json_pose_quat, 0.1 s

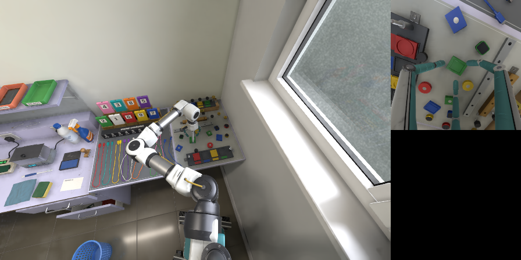R 163 -641 43, 0 1 -100, 18 -98 -1, 63, tips 0 -38 200, 33 19 199, -33 19 200. Base. Head -84 56. Camera 83 -81 996, 6 -55 -83, -99 -11 0
{"arm": {"position": [0.163, -0.641, 0.043], "rotation": [0.003, -0.996, -0.093, 0.000], "gripper": 0.063, "thumb": [0.000, -0.038, 0.200], "index": [0.033, 0.019, 0.199], "middle": [-0.033, 0.019, 0.200]}, "base": [0.000, 0.000, 0.000], "head": [-1.463, 0.978]}

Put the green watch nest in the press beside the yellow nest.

{"arm": {"position": [0.163, -0.643, 0.040], "rotation": [-0.001, -0.996, -0.090, 0.000], "thumb": [0.000, -0.039, 0.200], "index": [0.034, 0.019, 0.199]}, "head": [-1.461, 0.978]}
